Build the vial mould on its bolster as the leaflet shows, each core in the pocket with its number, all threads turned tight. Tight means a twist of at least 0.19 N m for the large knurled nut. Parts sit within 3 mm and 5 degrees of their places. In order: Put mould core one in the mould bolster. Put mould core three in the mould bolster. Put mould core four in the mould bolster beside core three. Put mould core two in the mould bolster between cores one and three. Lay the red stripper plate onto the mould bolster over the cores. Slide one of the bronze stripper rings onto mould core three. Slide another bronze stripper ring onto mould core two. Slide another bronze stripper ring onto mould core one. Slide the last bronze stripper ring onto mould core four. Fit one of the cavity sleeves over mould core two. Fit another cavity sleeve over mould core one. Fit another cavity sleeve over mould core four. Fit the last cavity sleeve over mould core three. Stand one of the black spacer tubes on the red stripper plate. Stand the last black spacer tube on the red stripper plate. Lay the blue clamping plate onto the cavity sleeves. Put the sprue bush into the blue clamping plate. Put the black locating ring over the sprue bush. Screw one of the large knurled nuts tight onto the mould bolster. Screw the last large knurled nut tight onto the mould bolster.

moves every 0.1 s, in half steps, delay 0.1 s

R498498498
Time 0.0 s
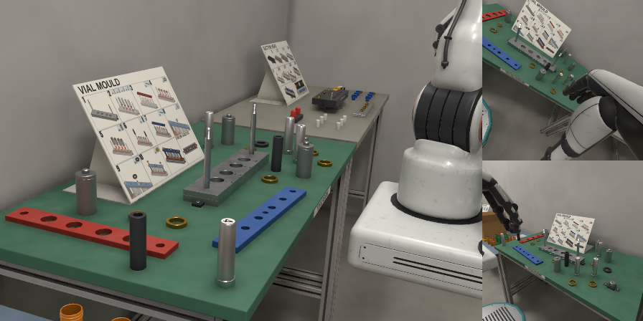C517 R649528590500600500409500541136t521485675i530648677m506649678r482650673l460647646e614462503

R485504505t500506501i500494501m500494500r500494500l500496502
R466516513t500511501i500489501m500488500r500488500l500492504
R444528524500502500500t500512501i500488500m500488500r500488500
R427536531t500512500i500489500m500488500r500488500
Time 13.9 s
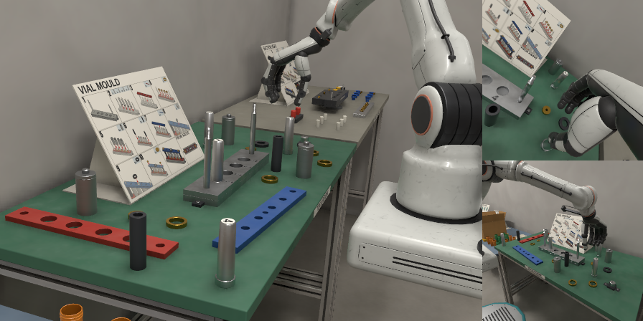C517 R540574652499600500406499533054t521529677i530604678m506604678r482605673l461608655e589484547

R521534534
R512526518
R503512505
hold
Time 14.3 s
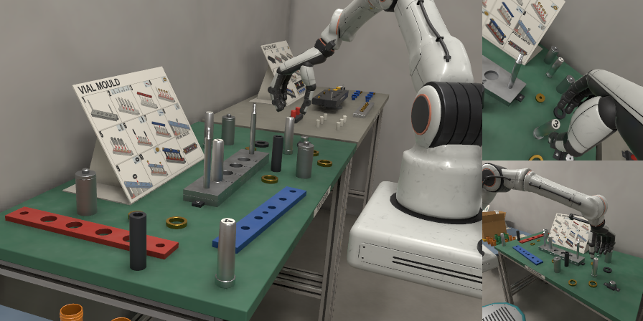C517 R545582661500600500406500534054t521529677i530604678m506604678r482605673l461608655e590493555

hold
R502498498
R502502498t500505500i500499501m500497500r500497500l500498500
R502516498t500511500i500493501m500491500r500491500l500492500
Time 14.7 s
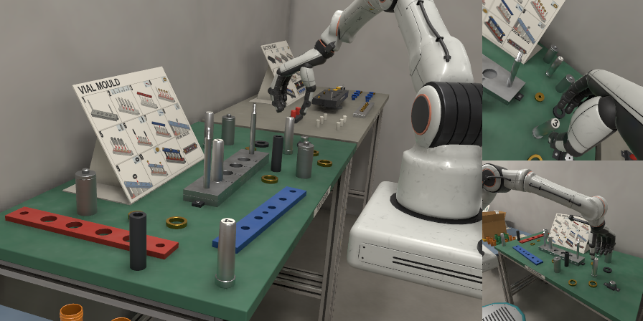C517 R545583661500600501406499535054t521529677i530604678m506604678r482605673l461608655e590493555

R499534496t500514500i500488500m500488500r500487500l500489500
R499546496t500512500i500486500m500487500r500487500l500488500
R500548498t500512500i500486500m500487500r500487500l500488500
R502538498t500503499i500497499m500498499r500494500
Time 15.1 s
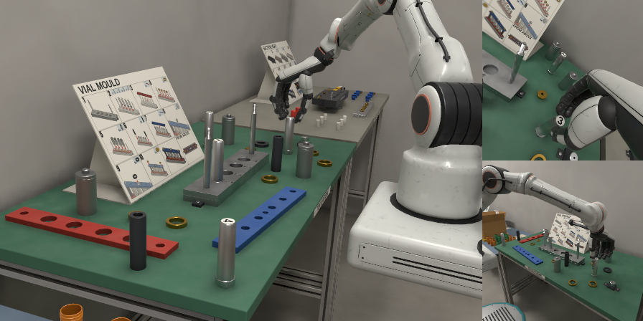C517 R545590661500600500406500535027t521543677i530592678m506591678r482591673l460596655e590495556

R502526498t501516495i499493497m500497498r500496500l501495500
R502514498t503530488i499487494m500494496
Rt504537485i499481493m500490496
Rt503535485m501489495
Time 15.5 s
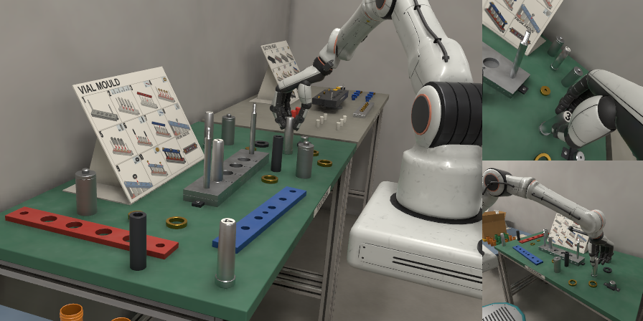C517 R545596661500600501406499535019t522548676i530588678m505589678r482584673l461587655e590497557

Rt503534486i499479493m501488495l500499500
Rt503533486
hold
hold
hold
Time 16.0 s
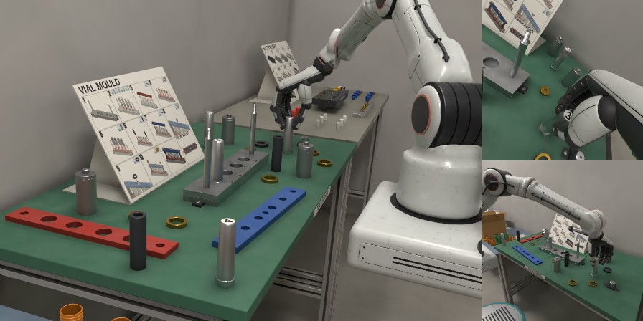C517 R545596661499600501406499535017t522550675i531588678m505589678r482583673l461586655e590497557

hold
R499498496
R500482488
R498460478
R491436457t503529489i498481494
R485426436t503532487i497479493m501486495
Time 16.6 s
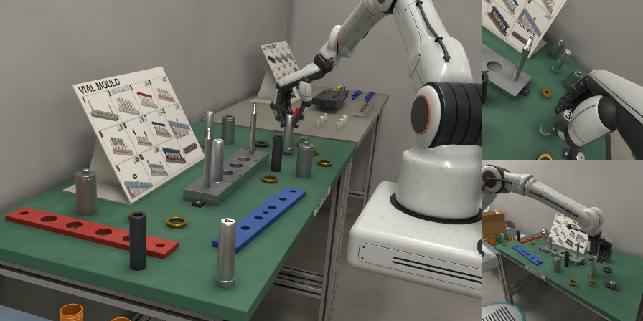C517 R544592658500600501406499535017t522550675i531588678m505590678r482583673l461586655e590494555

R480422420
R475424417i498479492
R471428416
R465430417
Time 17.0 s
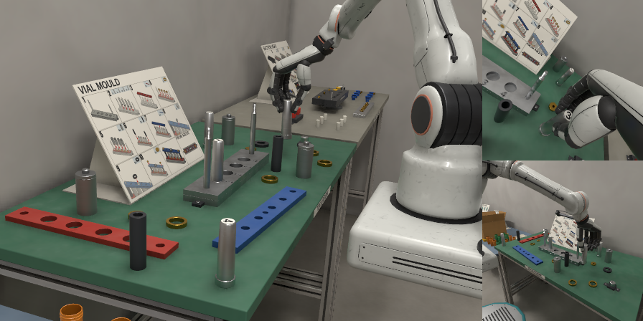C517 R540577641499600502406499535017t521550675i530588678m505590678r482583673l461586655e590479540

R459434418
R455440419
R447458417
R436482415
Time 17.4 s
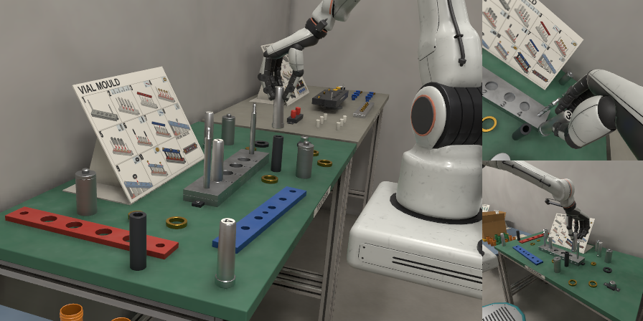C517 R531565624500600502406499535017t521550675i530588678m505589678r482583673l461586655e589468524

R434514424
R433536432
R435550440
R436554448
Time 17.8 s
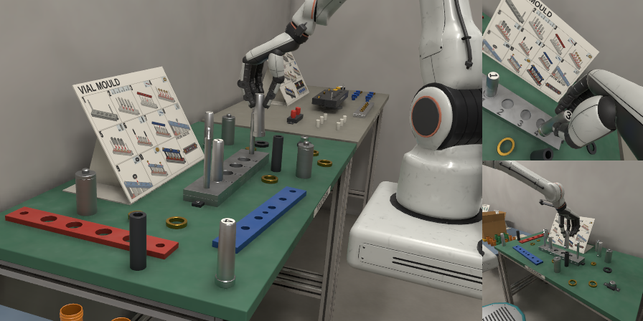C517 R516570608500600501406500535017t521550675i530588678m505590678r482583673l461586655e587465514

R445556458
R457548468
R474536481
R486524491
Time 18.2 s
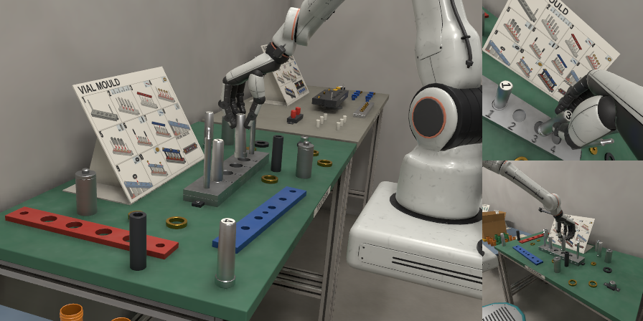C517 R504583599500600500406500535017t521550675i530588678m505590678r482583673l461586655e582466515

R497510496m501485493
R502500498
hold
hold
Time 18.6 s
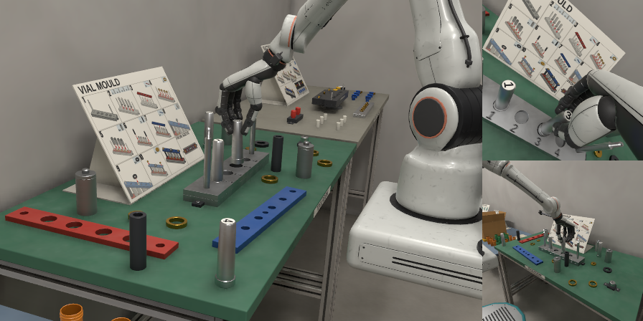C517 R503586599500600501406499535017t521550675i530587678m505589678r482583673l461586655e581467516

R502496498503500504500
R503500495504500507500
R507504495506500509500
R505506497
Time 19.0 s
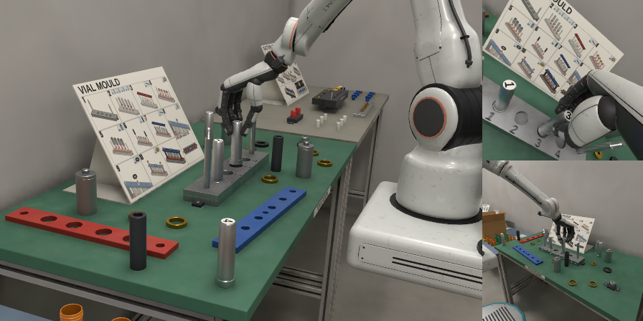C517 R503587598496600502406496535017t521550675i530587678m505589678r482583673l461586655e581467516

R504506497
R502506500
R502506500
R502504498
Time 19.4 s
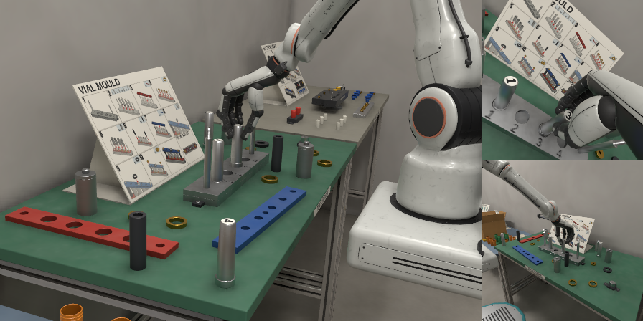C517 R504590598495600503406494535017t521550675i530587678m505589678r482583673l461586655e581467517

R502504498
R502506498
R502504498500500502500
hold
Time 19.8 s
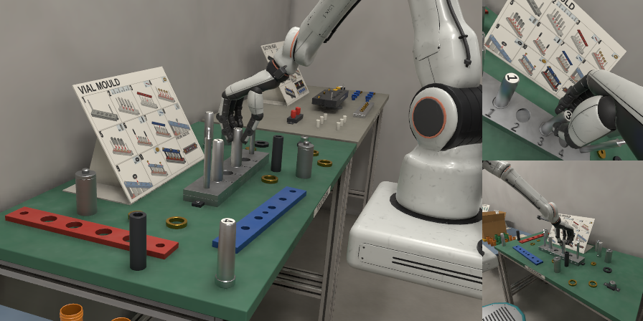C517 R504592599495600504406494535017t521550675i530587678m505589678r482583673l461586655e580467518

hold
R502494498
Rt503531487m502485493
hold
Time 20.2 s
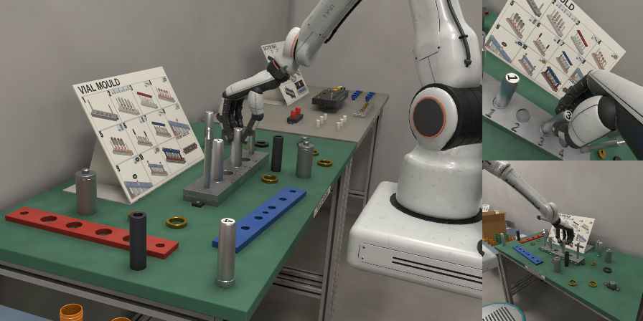C517 R504592598494600504406493534017t521550675i530587678m505589678r482583673l461586655e581467518

hold
R500498500t502527490i498482494m501487495
R500500500t501512497i499493498m500495498
R502500498t500499500i500501500m500501500
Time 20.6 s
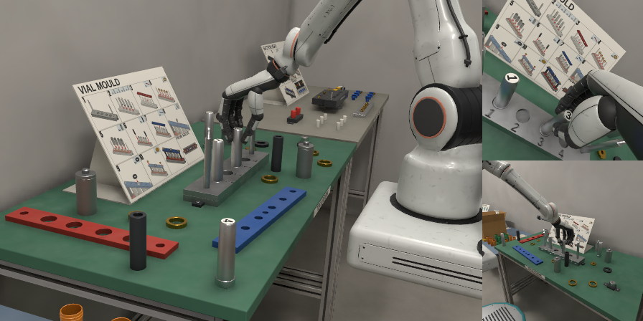C517 R504592599494600504406493535018t521549676i530587678m506589678r482583673l461586655e580467518

R502502498i500501500r500501500l500501500
Rt500499500i500501500m500501500r500503500l500503500
Rt500498500i500502500m500502500r500504500l500504500
Rt500496500i500504500m500504500r500505500l500505500
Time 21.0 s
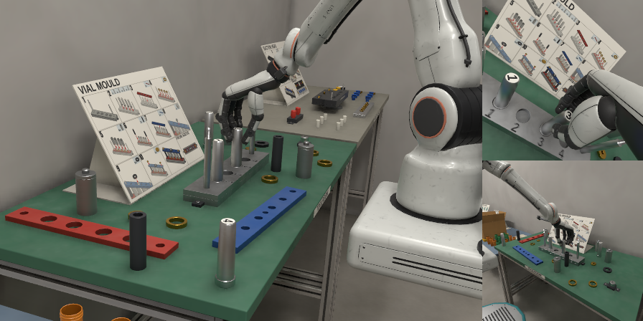C517 R504592598494600504406493534023t521547676i530590678m505592679r482586673l461588655e580467518

Rt500487500i500510499m500510499r500512500l501512500
Rt500484500i500514499m500513499r500517500l500517500
Rt500488501i499510500m500508500
hold
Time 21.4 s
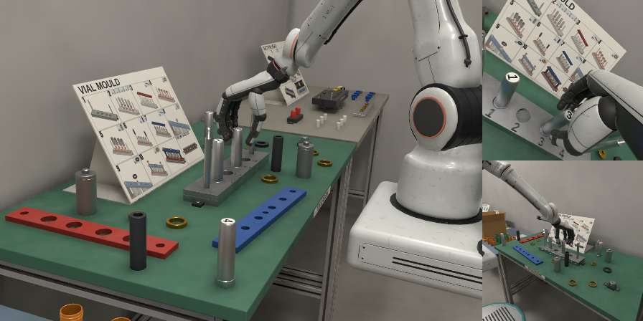C517 R504592598494600504406493534050t521532676i530603677m505604678r482601673l461604656e580468518

Rt500498500
hold
Ri500499500
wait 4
R500496498
R499476496
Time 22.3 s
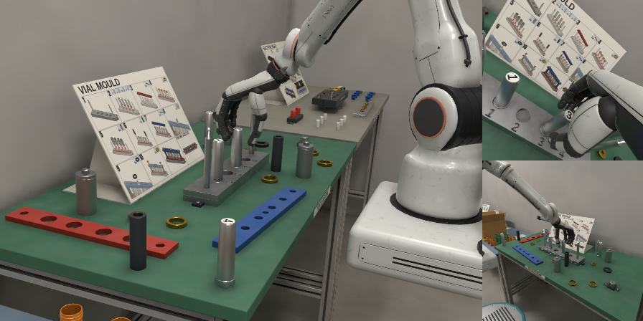C517 R504592598494600504406493534054t521529676i530604678m505605678r482605673l461607655e580468518

R498452492
R488438470500502500500
R474436442500504498500
R463442420500506498500
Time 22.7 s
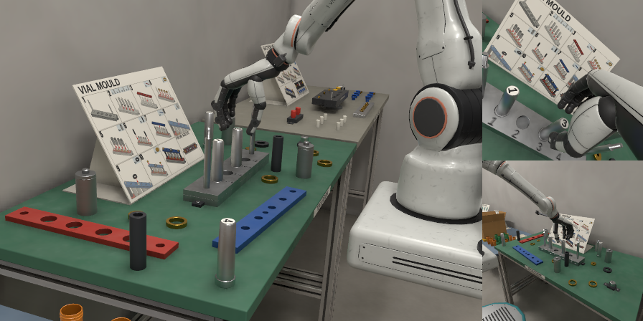C517 R501582594494600504407493536054t521529676i530604678m505605678r482605673l461607655e583465513

R461454408500506498500
R464464403500506498500
R466464401498506498500
R470464400498506500500
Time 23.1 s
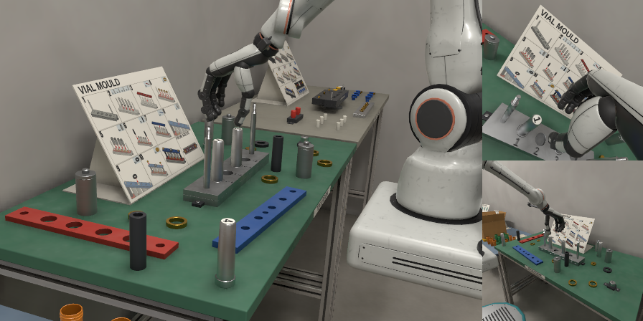C517 R493573574496600504409494540054t521529676i530604678m505605678r482605673l461607655e588461497

R471462398498506500500
R475468397498506498500
R479476396496506499500
R484490399496506499500
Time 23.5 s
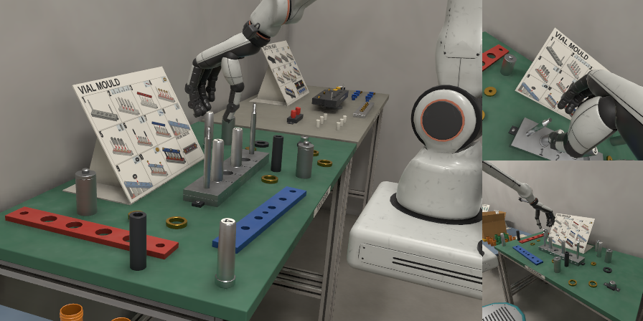C517 R487565552496600504411495545054t521529676i530604678m505605678r482605673l461607655e597459486

R486502401498508498500
R490512398498508498500
R494516397496506499500
R497516394496506499500
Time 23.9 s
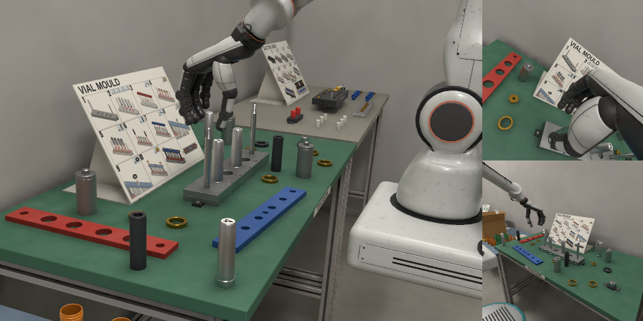C517 R485566530497600504413496550054t521529676i530604678m505605678r482605673l461607655e604459483

R503516391496508499500
R507518391496508499500
R511520392498506498500
R515520393498506498500
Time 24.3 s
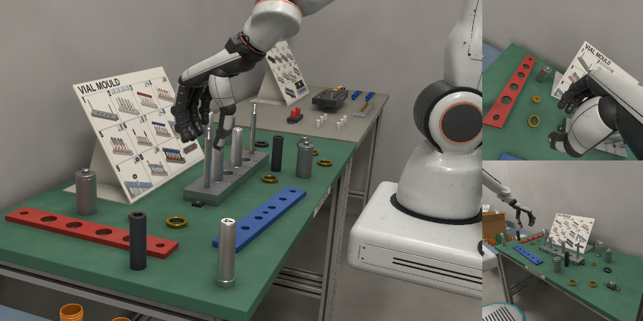C517 R485570506497600503416496555054t521529676i530604678m505605678r482605673l461607655e609460484

R519518390496506499500
R523518393495506497500
R528520394495506497500
R530520396495506497500
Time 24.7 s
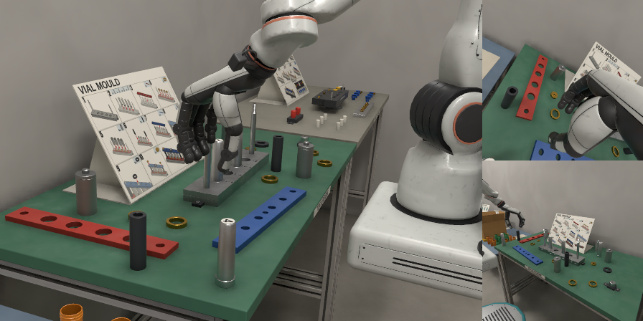C517 R489574482497600503419496559054t521529676i530604678m505605678r482605673l461607655e608460487

R533520400495506497500
R534520405495506497500
R533522420495506495500
R527526440495504495500
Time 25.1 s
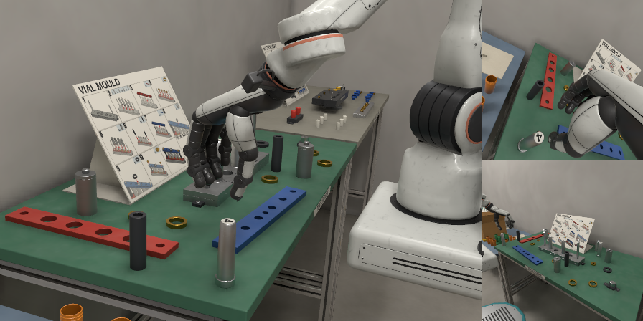C517 R496578460497600503423496563054t521529676i530604678m505605678r482605673l461607655e602459487

R517528462
R509522484
R505512497
hold
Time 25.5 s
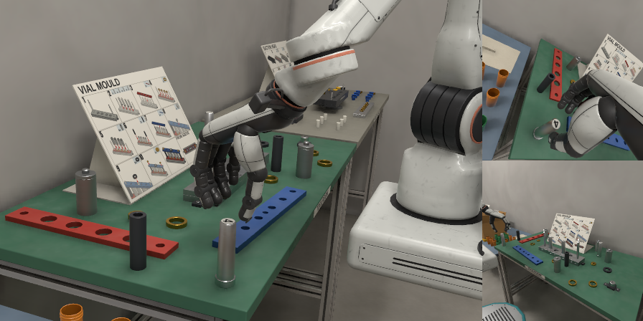C517 R499583453498600501423498564054t521529676i530604678m505605678r482605673l461607655e597459484

hold
R500498502
hold
hold
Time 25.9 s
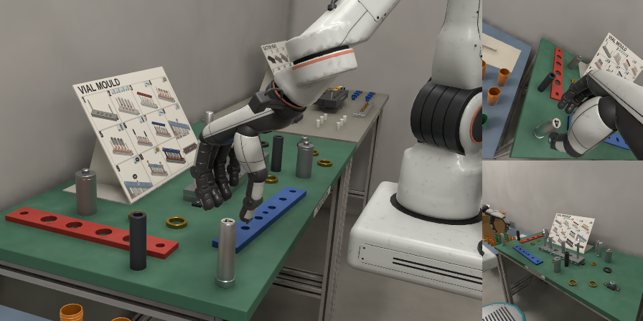C517 R500583452499600501423499564054t521529676i530604678m505605678r482605673l461607655e597459484

R501500504
hold
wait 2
R501518504498502500500t500504500i500495500m500495500r500494500l500497500
R501536506t500510500i500490500m500489500r500488500l500491500
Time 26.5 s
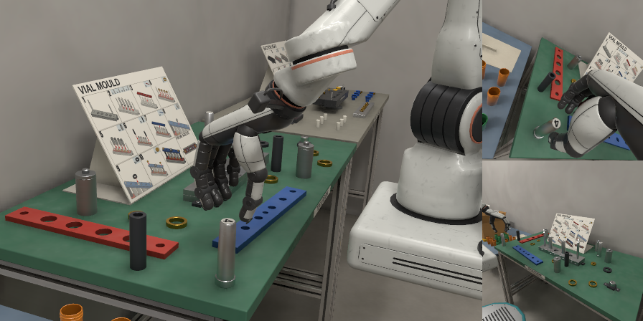C517 R499583453499600500423499564054t521529676i530603678m505605678r482605673l461607655e597459484

R501548506t500511500i500488500m500488500r500487500l500489500
R502548502t500510500i500488500m500487500r500487499l500489500
R502542502t500509500i500488500m500487500r500493499l500488500
R502528502t500509501i500495500m500494500r500494500l500494499
